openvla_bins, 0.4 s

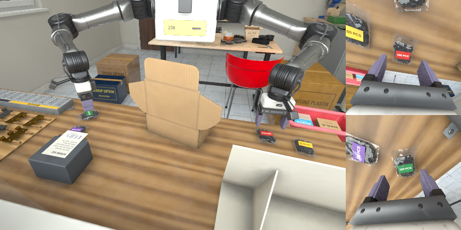R -353 -49 833, -1 84 54, -48 -48 74, 74. L 348 27 723, -1 84 54, -98 -11 15, 73. Base. Camera 480, 1 -84 -54

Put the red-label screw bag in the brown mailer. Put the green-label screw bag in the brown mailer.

127 141 136 128 128 128 200 129 141 137 128 126 127 199 128 128 128
